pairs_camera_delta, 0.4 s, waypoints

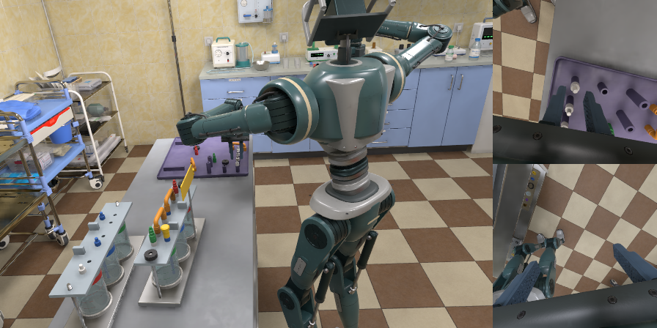R 429 -364 1500, 5 89 46, 78 -33 54, 110. L -39 -34 1487, 6 89 45, -100 5 3, 28. Base. Camera 731, -5 -89 -46

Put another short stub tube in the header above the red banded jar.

R: position x=+0 y=+0 z=+0 | L: position x=+1 y=+25 z=+14 rotation rx=+0.0 ry=+0.0 rz=+0.0 | base forward=+0 left=+0 turn_left=+0.0
